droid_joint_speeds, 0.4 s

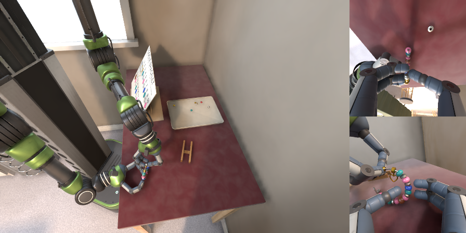R joints 10 -6 42 110 -78 -47, 441 -119 33, 95 29 -8, 28 -95 -14, 22, tips 0 -20 130, 12 19 131, -12 19 130. L joints -38 0 87 -16 -51 -124, 433 -76 68, -6 -32 -95, 99 7 -9, 1, tips 0 10 129, 12 -6 129, -12 -11 131. Torso joints 755. Base. Camera 625 -303 732, -20 61 -77, 94 35 2

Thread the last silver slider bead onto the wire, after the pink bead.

[0.00, 0.00, 0.00, 0.00, 0.00, 0.00, 0.95, 0.000, 0.016, 0.000, 0.000, -0.015, 0.000, 0.000, -0.015, 0.000, 0.00, 0.00, 0.00, 0.00, 0.00, 0.00, 1.00, 0.000, 0.000, 0.000, 0.000, 0.000, 0.000, 0.000, 0.000, 0.000, 0.000, 0.000, 0.000, 0.000]
